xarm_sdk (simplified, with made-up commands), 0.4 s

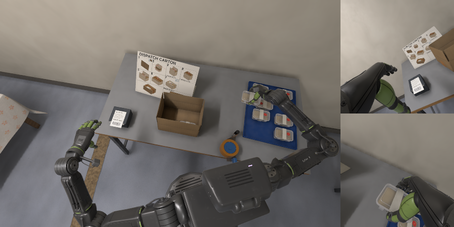R 476 -450 1006, 13 23 -97, 84 -54 -2, 69, tips 16 3 125, 21 88 125, 4 87 125, -12 86 122, -28 86 109. L 466 442 1123, 37 -18 -91, -83 38 -42, 96, tips 15 13 123, 21 -105 124, 4 -106 125, -13 -107 122, -28 -104 102. Base. Camera 74 190 1977, 41 -13 -90, -31 -95 0
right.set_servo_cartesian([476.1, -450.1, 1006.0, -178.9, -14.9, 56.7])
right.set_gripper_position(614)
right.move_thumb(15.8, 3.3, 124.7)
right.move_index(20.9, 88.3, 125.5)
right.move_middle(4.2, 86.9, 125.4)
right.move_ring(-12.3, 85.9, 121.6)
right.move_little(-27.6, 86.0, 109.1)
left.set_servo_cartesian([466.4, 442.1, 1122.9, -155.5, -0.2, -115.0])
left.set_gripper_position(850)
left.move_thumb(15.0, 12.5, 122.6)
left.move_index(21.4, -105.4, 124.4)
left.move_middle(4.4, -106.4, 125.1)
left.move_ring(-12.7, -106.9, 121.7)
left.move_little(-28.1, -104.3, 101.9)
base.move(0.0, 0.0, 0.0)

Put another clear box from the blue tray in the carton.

right.set_servo_cartesian([501.7, -343.4, 1039.0, -178.2, -14.9, 56.9])
right.set_gripper_position(482)
right.move_thumb(15.4, 25.1, 123.7)
right.move_index(20.8, 76.6, 125.5)
right.move_middle(4.6, 80.0, 124.9)
right.move_ring(-12.2, 82.4, 121.5)
right.move_little(-27.6, 86.0, 109.2)
left.set_servo_cartesian([466.6, 442.1, 1122.8, -155.4, -0.2, -115.0])
left.move_thumb(15.0, 12.2, 123.0)
left.move_index(21.4, -105.4, 124.5)
left.move_middle(4.4, -106.1, 125.1)
left.move_ring(-12.6, -106.5, 121.6)
left.move_little(-28.0, -103.8, 102.3)
base.move(0.2, 0.2, 0.0)
